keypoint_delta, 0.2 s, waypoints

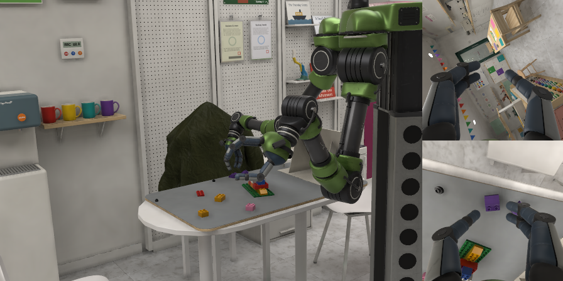R 85 623 2354, 1 100 0, 63 0 77, 45, tips 0 -31 145, 12 32 147, -12 31 147. L 49 309 1180, -92 29 -26, 38 84 -39, 43, tips 0 30 145, 12 -29 146, -12 -29 146. Base. Camera 1422, -1 20 98, 100 4 0

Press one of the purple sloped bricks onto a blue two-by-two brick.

R500500500504500505496500495t500500501i500498500m500498500 L500500500502504498498496501t500500500i500500500m500500500 B500500500
